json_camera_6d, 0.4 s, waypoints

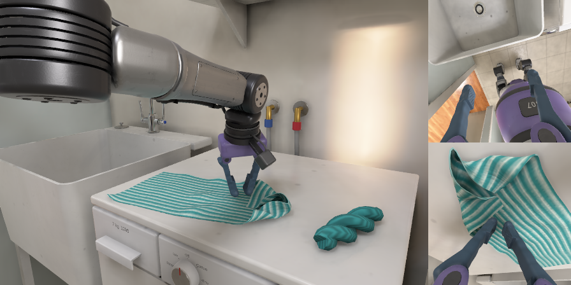R 56 95 616, 2 88 47, -99 10 -13, 12. L -563 -148 729, 2 97 24, 81 13 -58, 100. Camera 273, -2 -97 -24
{"right": {"position": [0.056, 0.095, 0.616], "rotation": [0.159, 0.465, -0.871, -0.987, 0.096, -0.129], "gripper": 0.012}, "left": {"position": [-0.563, -0.148, 0.729], "rotation": [0.589, -0.208, 0.781, 0.808, 0.125, -0.576], "gripper": 0.100}}

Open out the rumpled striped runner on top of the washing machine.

{"right": {"position": [0.057, 0.109, 0.620], "rotation": [0.160, 0.465, -0.871, -0.987, 0.097, -0.129], "gripper": 0.012}, "left": {"position": [-0.563, -0.148, 0.729], "rotation": [0.589, -0.208, 0.781, 0.808, 0.125, -0.576], "gripper": 0.100}}
